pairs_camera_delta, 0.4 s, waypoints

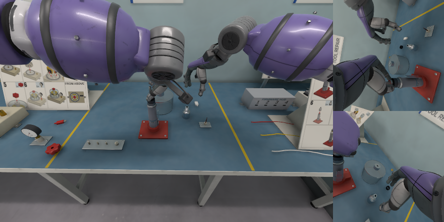R 109 -91 503, 0 76 65, -49 -56 67, 62, tips 15 8 125, 24 85 126, 6 85 126, -10 40 66. L -48 -53 435, -52 48 71, -43 58 -70, 7, tips 14 -29 124, 16 -58 126, 7 -45 65, -11 -42 58. Base. Head 0 40. Camera 418, 0 -77 -64

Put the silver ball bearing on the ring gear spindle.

R: position x=+0 y=+0 z=+0 grip=-1 thumb thumb_x=+0 thumb_y=+0 thumb_z=+0 index index_x=+0 index_y=+0 index_z=+0 ring ring_x=+0 ring_y=+0 ring_z=+0 | L: position x=+0 y=-1 z=-1 grip=+1 thumb thumb_x=+0 thumb_y=+1 thumb_z=+0 index index_x=+0 index_y=-1 index_z=+0 middle middle_x=+0 middle_y=+0 middle_z=+0 ring ring_x=+0 ring_y=+0 ring_z=+0 | base forward=+0 left=+0 turn_left=+0.0 | head pan=-0.1 tilt=+0.0
